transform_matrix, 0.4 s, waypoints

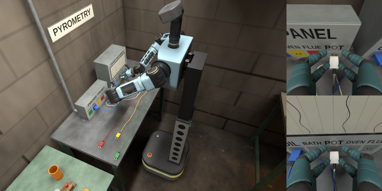R 533 -174 935, 82 -2 -58, -2 -100 0, 33, tips 19 -25 131, 19 24 131, -19 18 131, -19 -17 131. L 534 73 935, 82 1 -58, 1 -100 0, 33, tips 19 25 131, 19 -25 131, -19 -18 131, -19 17 131. Base. Camera -180 979 1988, 29 -65 -70, -92 -40 -1
right matrix: 0.579 -0.019 0.815 0.533 -0.012 -1.000 -0.015 -0.174 0.815 -0.001 -0.579 0.935; gripper: 0.033; thumb: 0.019 -0.025 0.131; index: 0.019 0.024 0.131; middle: -0.019 0.018 0.131; ring: -0.019 -0.017 0.131
left matrix: 0.578 0.006 0.816 0.534 0.003 -1.000 0.006 0.073 0.816 -0.001 -0.578 0.935; gripper: 0.033; thumb: 0.019 0.025 0.131; index: 0.019 -0.025 0.131; middle: -0.019 -0.018 0.131; ring: -0.019 0.017 0.131
base: 0.000 0.000 0.000

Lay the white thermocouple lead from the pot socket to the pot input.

right matrix: 0.578 -0.019 0.816 0.541 -0.012 -1.000 -0.015 -0.174 0.816 -0.001 -0.578 0.934; thumb: 0.019 -0.024 0.131; middle: -0.019 -0.005 0.121; ring: -0.019 0.006 0.121
left matrix: 0.577 0.007 0.817 0.543 0.003 -1.000 0.006 0.074 0.817 -0.001 -0.577 0.934; thumb: 0.019 0.024 0.132; middle: -0.019 0.005 0.121; ring: -0.019 -0.006 0.121
